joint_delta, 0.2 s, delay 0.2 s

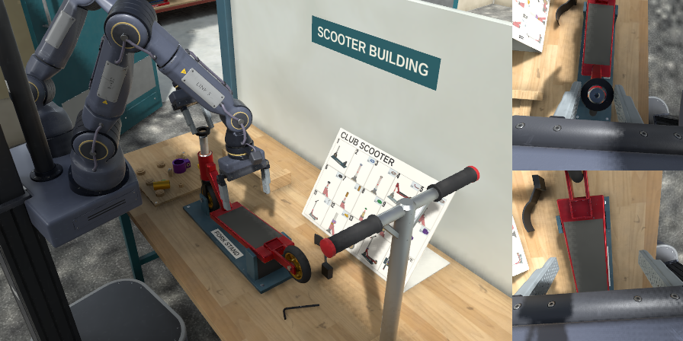R joints 38 14 -8 113 -29 38 -105, 290 -499 961, -2 -12 -99, -99 17 0, 110. L joints -34 49 14 93 9 32 116, 367 -224 1034, -10 -58 -81, -99 17 0, 44. Torso joints 580. Base. Camera -387 -1318 1723, 55 63 -54, 73 -68 -5

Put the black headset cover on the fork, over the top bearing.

R500500500500500500500501 L516543503514502450471490 B500500500
